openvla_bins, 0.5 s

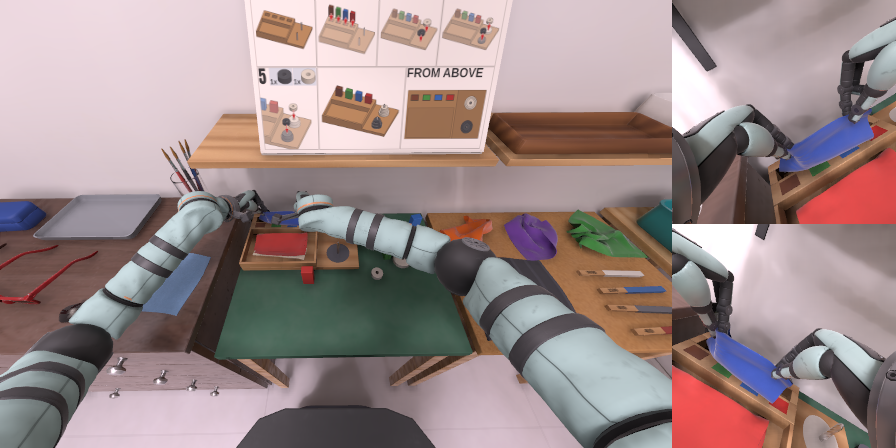R -114 -33 658, -34 43 83, -1 -89 46, 0, tips 13 38 105, 13 49 106, 5 38 55. L -210 -37 661, 38 42 82, 1 89 -46, 0, tips 4 -38 104, 16 -38 104, 5 -39 53. Base. Head 0 37. Camera 567, 0 -66 -75

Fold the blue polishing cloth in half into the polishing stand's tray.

128 150 113 105 128 128 0 128 128 128 128 128 128 128 128 128 128 150 113 105 129 129 0 128 128 128 128 128 128 128 128 128 128 128 128 128 128
